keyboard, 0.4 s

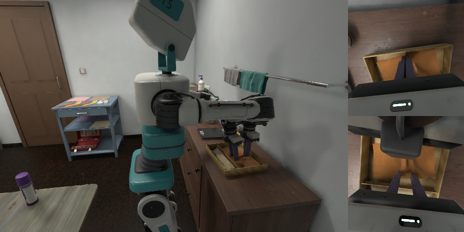R 342 562 820, 24 97 4, 20 -1 -98, 34. L 426 568 853, 4 100 1, 20 0 -98, 3. Base. Camera 588, -1 35 94, 100 2 0

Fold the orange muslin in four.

R> d1 f3 L> x3
